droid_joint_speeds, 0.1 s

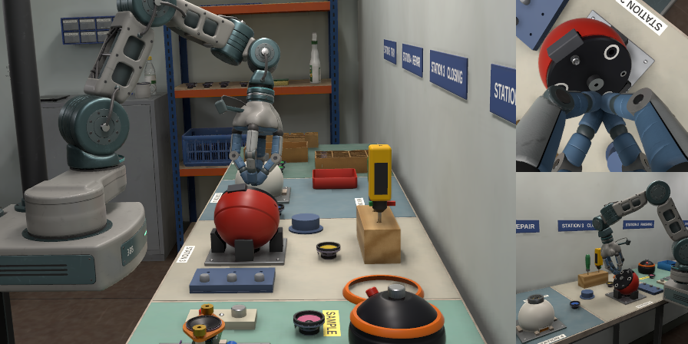R joints -87 49 22 102 33 69 -76, 371 281 152, -9 -32 -94, 11 94 -33, 5, tips 0 -12 158, 10 0 158, 0 12 159, -10 0 158. Torso joints 578. Base. Camera 508 -1192 467, -8 98 -20, 100 8 -4

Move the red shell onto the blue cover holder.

[0.23, -0.60, 0.09, 0.03, 0.58, 0.02, -0.81, 1.00, 0.000, 0.000, 0.000, 0.000, 0.000, 0.000, 0.000, 0.000, 0.000, 0.000, 0.000, 0.000, 0.000, 0.000, 0.000, 0.00]
